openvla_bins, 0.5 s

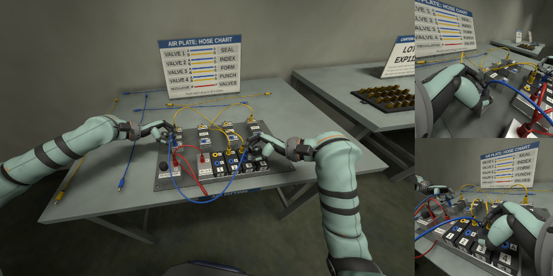R 117 48 428, -78 53 34, -21 -73 65, 1, tips 15 27 91, 16 44 91, 6 37 58. L -111 3 481, 79 58 22, -34 70 -63, 0, tips 15 -29 91, 16 -44 92, 6 -36 56. Base. Head 9 33. Camera 422, -3 -69 -72

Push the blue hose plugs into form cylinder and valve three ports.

128 129 129 128 128 128 0 128 129 127 128 128 128 128 128 126 128 132 131 128 128 128 0 128 126 127 128 130 127 128 127 127 128 128 128 128 128
